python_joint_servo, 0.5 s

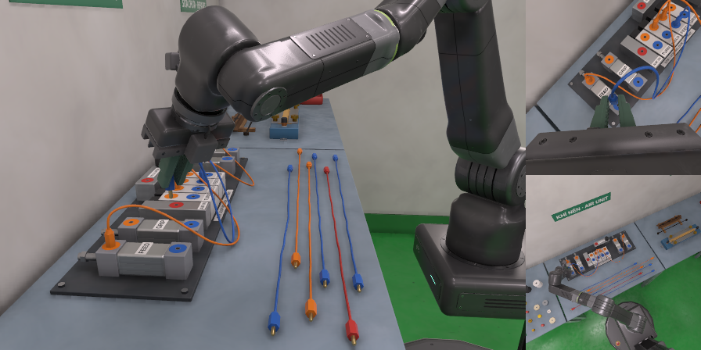R joints -41 42 60 -34 74 95, 647 278 975, 42 -34 -84, -70 -71 -6, 14. Torso joints 320. Base. Camera 457 857 1194, 9 -93 -34, -100 -9 -1
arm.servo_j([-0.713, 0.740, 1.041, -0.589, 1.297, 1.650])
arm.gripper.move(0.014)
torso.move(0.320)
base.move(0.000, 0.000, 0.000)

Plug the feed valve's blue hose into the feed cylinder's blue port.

arm.servo_j([-0.749, 0.805, 1.212, -0.780, 1.156, 1.788])
arm.gripper.move(0.000)
